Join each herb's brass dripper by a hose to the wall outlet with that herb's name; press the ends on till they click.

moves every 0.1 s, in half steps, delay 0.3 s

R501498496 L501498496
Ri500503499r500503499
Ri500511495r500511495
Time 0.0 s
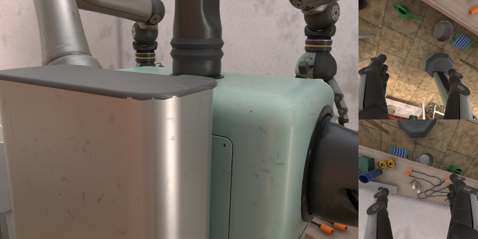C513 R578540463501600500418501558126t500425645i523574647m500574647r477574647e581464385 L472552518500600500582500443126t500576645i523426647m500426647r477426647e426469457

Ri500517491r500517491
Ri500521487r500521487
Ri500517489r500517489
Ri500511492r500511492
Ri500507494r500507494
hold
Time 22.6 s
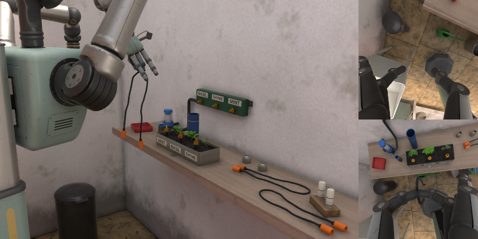C513 R460533603530592527553508415000t500490630i523587641m500506633r477587641e469455516 L375551670500600500577500436054t500537645i523399630m500466646r477399630e324468614

hold
hold
hold
R500498497 L500498497
L496502499501498498500
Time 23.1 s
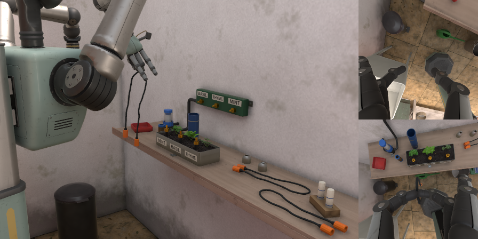C513 R459533603530592527553508415000t500490630i523587641m500506633r477587641e469455516 L374552671500600500577500436054t500537645i523399630m500466646r477399630e324468614

L489510504502494497500
L481520511504490495500e483512505
L476532514503486493500e475516503
L471546517505482491500e463524504
L468560518506476487500e451534507
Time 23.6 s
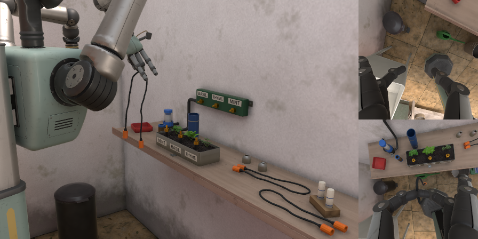C513 R459533603530592527553508415000t500490630i523587641m500506633r477587641e469455516 L373553672502600501579499438054t500537645i523399630m500466646r477399630e322470614

L472570516507472482500e442544505
L478582511505468478500e438554504
L489592504504462473500e436564503
L505598494501458467500e435572502
L525602482497456462500e439580502
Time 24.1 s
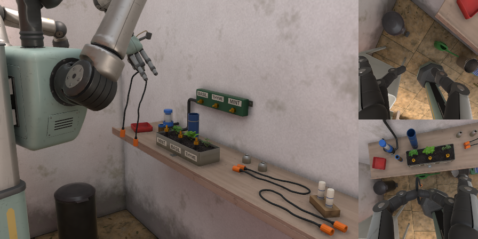C513 R459533603530592527553508416000t500490630i523587641m500506633r477587641e469454516 L365570677514599507590491457054t500537645i523399630m500466646r477399630e310477615

L544598471493454458500e443592503
L565594457488452454500e448604502
L583584444483448451500e459608500
L599568433477448446500e470612499
L612548424471448443500e480610499
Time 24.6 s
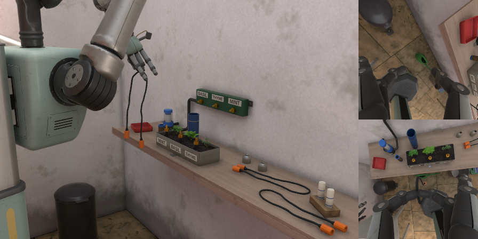C513 R459533603530592527553508415000t500490630i523587641m500506633r477587641e469454516 L372597674542589515590458497054t500537645i523399630m500466646r477399630e293498615

L619530416465448444500
L617512414458452446500
L613496414454454448500e514606501
L603482416453458450500e522592502
L595472417453464453500e527586501
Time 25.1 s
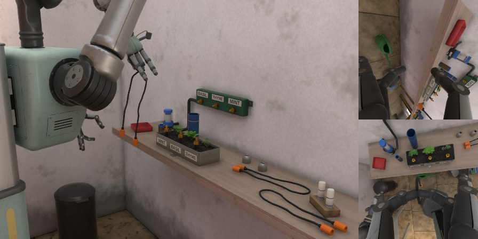C513 R459533603530592527553508415000t500490630i523587641m500506633r477587641e469455516 L406612652576561523541428556054t500537645i523399630m500466646r477399630e285534615

L578472422453468460500e528578500
L565468432455474467500e530564501
L553468440460478470500e530554501
L540472450466482475500e526544500
L531478458471488482500e523534500
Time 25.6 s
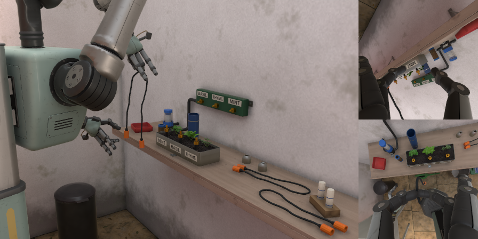C513 R459533603530592527553508415000t500490630i523587641m500506633r477587641e469455516 L428606633587540528493452588054t500537645i523399630m500466646r477399630e291553616

L521484471482492488500e517524501
L512490482489496494500
hold
L501496496498500499500
L500498497
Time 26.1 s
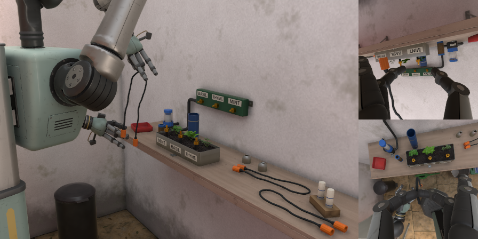C513 R459533603530592527553508415000t500490630i523587641m500506633r477587641e469455516 L438600622590532530475481595054t500537645i523399630m500466646r477399630e298565616

hold
hold
hold
hold
hold
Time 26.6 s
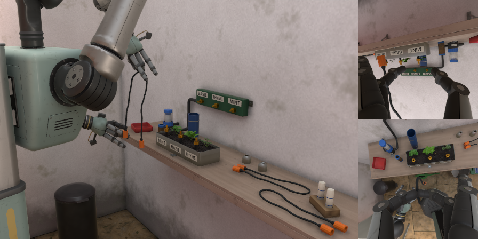C513 R459533603530592527553508415000t500490630i523587641m500506633r477587641e469455516 L438600622590532530475482595054t500537645i523399630m500466646r477399630e298565616

hold
hold
R501500496502502501500 L502498497495500509500
R501502496502504501500 L502496497489502517500
R501502496500506503500 L502494497483502525500
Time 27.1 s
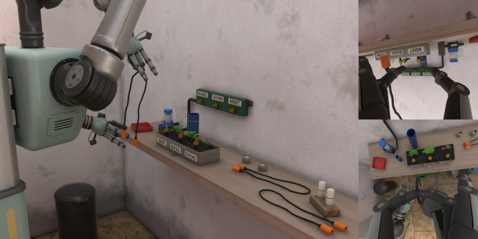C513 R459533603530592527553508415000t500490630i523587641m500506633r477587641e469455516 L438600622590532530475482595054t500537645i523399630m500466646r477399630e298565616

R501502496502508504500 L502496497478500531500
R502504497503510502500 L501496498478500534500
R504506495502514504500 L500496500478500537500
R502508494503516505500 L499496502478500537500
R505510494505520507500 L499496502483500527500
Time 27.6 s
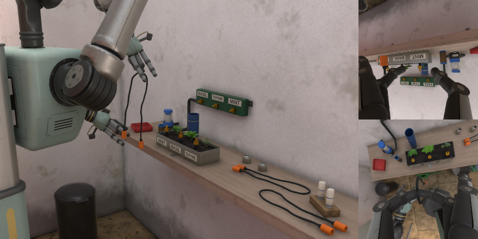C513 R459534603529592527548510413000t500490630i523587641m500506633r477587641e470455516 L438599622582553523478491597054t500537645i523399630m500466646r477399630e302560622

R506514492505526509500 L498498499489498517500
R503514493507530511500
R505516494507532511500e506506505
R508518493507534511500e497498500
R506518492507534511500e502502504
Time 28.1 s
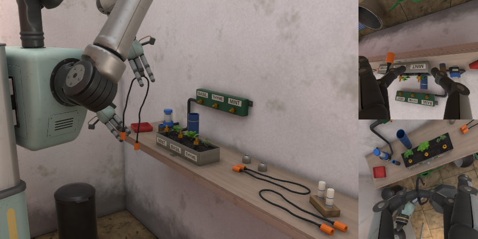C513 R460537602528593525529516406000t500490630i523587641m500506633r477587641e472457518 L438599623567573515478500598054t500537645i523399630m500466646r477399630e318557631

R506518492507534511500 Li500498498
R508518493507534511500
R508518493507534511500 Li500497497
R508520493507536511500
R506520492505536509500
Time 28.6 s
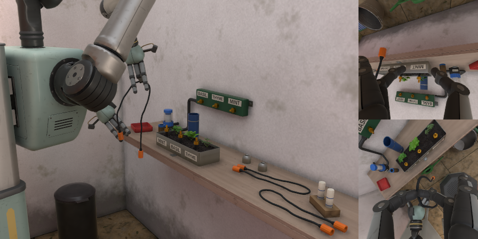C513 R462543601527594522495524403000t500490630i523587641m500506633r477587641e474458519 L438599622567573515478500598054t500537645i523399631m500466646r477399630e319557631

R506518492507534508500 Li500497496
R508518493507534508500e502504504 Li500496496
R508518493505536509500e494498501
R509516495505534509500e502504504 Li500496495
R514516498507530508500 Li500496495
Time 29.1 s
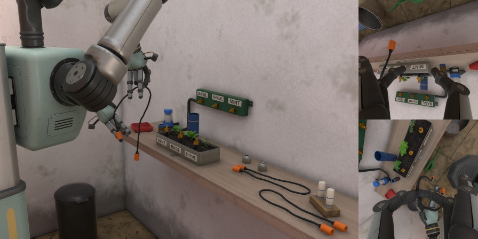C513 R464548600525595519461528412000t500490630i523587641m500506633r477587641e479463521 L438599623567573515478500598054t500537645i523399631m500466646r477399630e319557631

R520514503505526507500 Li500496495
R525512507503524505500 Li500496494
R527510511503520505500 Li500496494
R532508515503516505500 Li500498497
R535504518503512502500 L507500491i500498498
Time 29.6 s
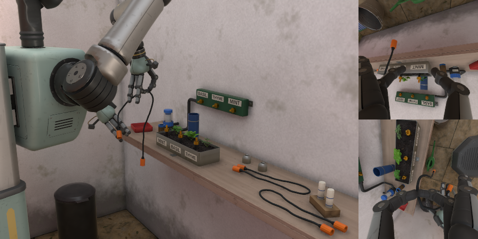C513 R468553601524596517435528429000t500490630i523587641m500506633r477587641e480464522 L438599622567573515478500598054t500537645i523399630m500466646r477399630e319557631

R536502519502510501500 L517504483500498500500i500502502
R535502518 L535514466501494498500i500497498
R532500518 L554522448502488497500
R529498515 L568526434504486495500
R526498513 L575528429503484493500r500498498
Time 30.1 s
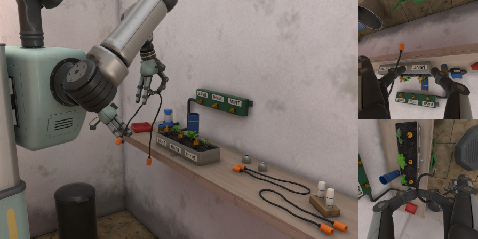C513 R477555606523596515426527439000t500490630i523587641m500506633r477587641e483468525 L440600620567573516477500597054t500537645i523401632m500466646r477399630e321558632

R518498509503502500500 L574528426502484494500
R511498506 L572526429502486494500
R506498499 L558520444502488494500r500498498
R501498498 L537514460502492497500
L519506477501496498500
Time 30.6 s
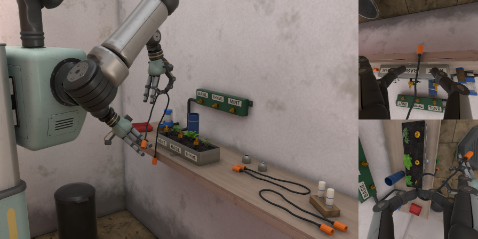C513 R484555611523596516425528439000t500490630i523587641m500506633r477587641e483470528 L462609601568568527463500593054t500537645i523399631m500466646r477399631e353576627

Lr500497497
hold
L498498499
hold
hold
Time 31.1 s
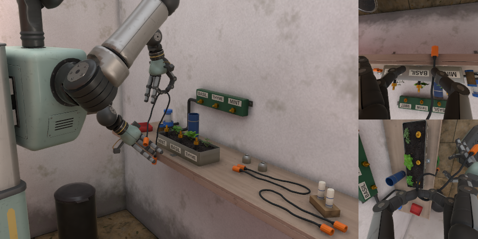C513 R484555611523596516425528439000t500490630i523587641m500506633r477587641e483470528 L467611596567567530459500591054t500537645i523399631m500466646r477399631e360580623

hold
hold
hold
L500496500
hold
L498498499
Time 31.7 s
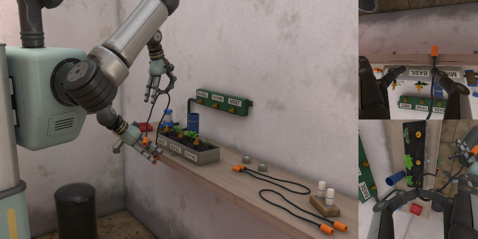C513 R484555611523596516425528439000t500490630i523587641m500506633r477587641e483470528 L467612596568567530459500591054t500537645i523399631m500466646r477400631e360580623

hold
hold
hold
hold
hold
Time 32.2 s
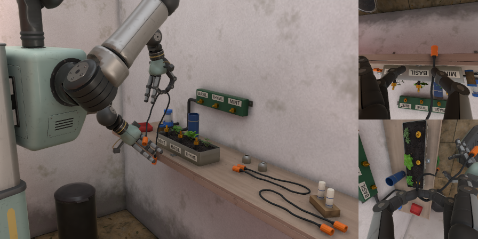C513 R484555611523596516425528439000t500490630i523587641m500506633r477587641e483470528 L467611596568567530459500591054t500537645i523399631m500466646r477400631e360580623

hold
hold
R497498495
R495496491
R491494485
R488492483
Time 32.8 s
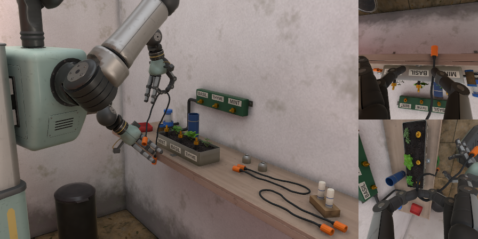C513 R484555611523596516425528439000t500490630i523587641m500506633r477587641e483470528 L467611596568567530459500591054t500537645i523399631m500466646r477400631e360580623

R486490479 L498500499
R484488475e497488488 L498502499
R483482473 L497510500
R480478474499500502500 L495520503
R480474474 L494528508
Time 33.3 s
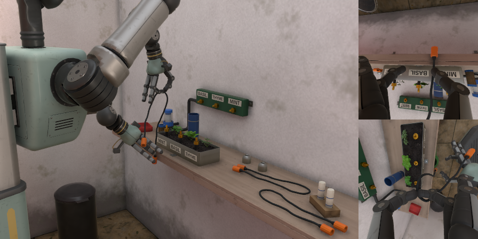C513 R482554607523596516426528439000t500490630i523587641m500506633r477587641e484468524 L467612596568567530459500591054t500537645i523399631m500466646r477400631e359580623

R480474477 L493532509e476464527
R482474478 L491536508e480464525
R485478480 L491536508e482474519
R487484487e488488493 L484530507
R491488493e484488495 L473524504
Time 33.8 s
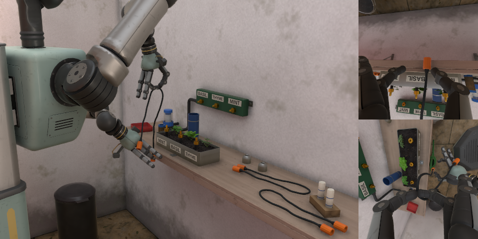C513 R477548601522596516425527439000t500490630i523587641m500506633r477587641e483465520 L466618598567567530459500591054t500537645i523399631m500466646r477400631e355575627

R491494495 L461514497
R494500501 L453506495
R499508507 L459500493
R508512512 L471500495
R515514517 L485500496
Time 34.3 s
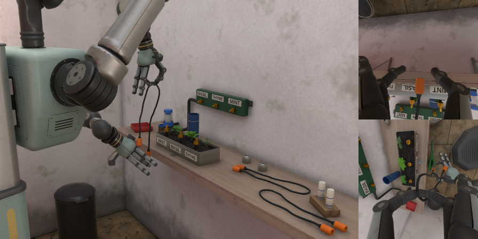C513 R474545598522596516425527439000t500490630i523587641m500506633r477587641e481461517 L460626600567567530459500591054t500537645i523399631m500466646r477400631e348570631

R516516518
R518514519 L500498497
R519510521 L502494497
R519506521 L512484497
R519504518501498498500 L524472496
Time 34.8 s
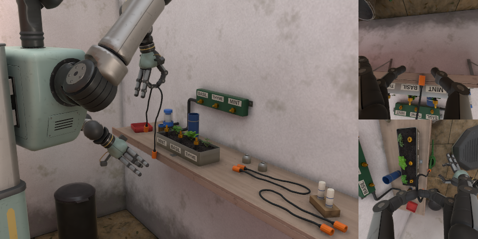C513 R476548603522596515425527439000t500490630i523587641m500506633r477587641e481464521 L453626599568567530459500591054t500537645i523399631m500466646r477400631e343567632

R519500515 L534458496
R517498514 L541448497
R514498508 L537452499
R509500505 L531460499e551516487
L518476499e536504493
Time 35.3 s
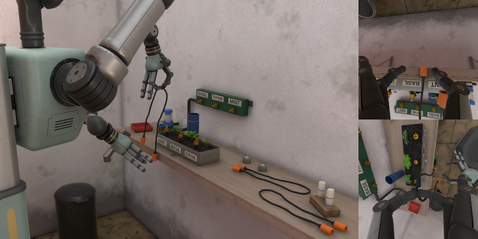C513 R482550609523596516426528439000t500490630i523587641m500506633r477587641e481466525 L458620599568567530459500591054t500537645i523399631m500466646r477400631e347571630

L508486499e518502497
Le507502498
hold
hold
L500498497
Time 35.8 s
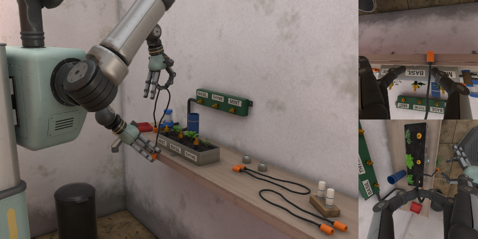C513 R484551611523596516426528439000t500490630i523587641m500506633r477587641e480467526 L466611599568567530459500591054t500537645i523399631m500466646r477400631e357575627

hold
Rt500508495m500485490 L498500499t500498500m500501500r500498498
Rt500513490i500502499m500478482r500502499 L499508504499496504500t500495500m500505500
Rt500518486i500501499m500471474r500501499 L498516512496490512500
L498530522492482519500t500495500m500505500e567504484
L501540531490478525500t500495500m500505500e581458508
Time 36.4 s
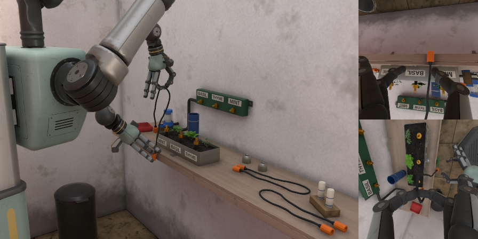C513 R484551611523596516426528439000t500490630i523587641m500506633r477587641e480467526 L465612599567568530459500591053t500536645i523399631m500466646r477400631e357575627

Ri500497502r500497502 L510534536492482522500t500495500m500505500e567440518
Ri500496502r500496502 L517524534495486516500t500495500m500505500e547452515
L517512521t500495500m500505500e528468507
R497496498 L516502512t500495500m500505500e513478506
Ri500497502r500497502 L509498505500500500500t500495500m500505500e506484505
